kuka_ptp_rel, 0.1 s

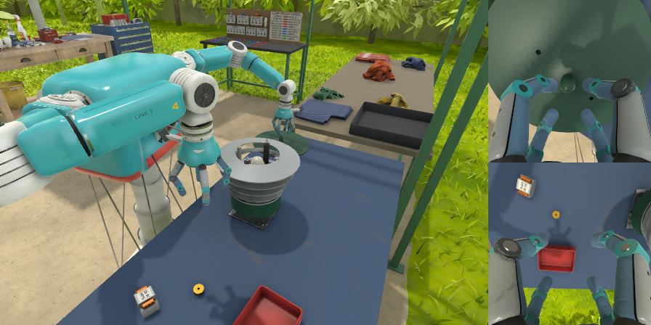R joints 84 75 -61 116 105 -98 26, 400 -287 312, 1 -1 -100, 83 56 0, 69, tips 0 -41 123, 41 0 123, 0 41 123, -41 0 123. L joints 56 84 -77 87 -85 65 0, 428 533 76, 0 0 -100, 97 -24 0, 46, tips 0 30 122, 28 0 122, 0 -30 123, -29 0 122. Torso joints 441. Base. Camera 629 -704 679, -26 80 -54, 95 31 1

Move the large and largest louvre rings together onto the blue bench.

R: GRIP(69.5)
L: PTP_REL {A1 1.82, A2 1.28, A3 1.02, A4 2.76, A5 0.16, A6 2.47, A7 1.11}
L: GRIP(69.2)
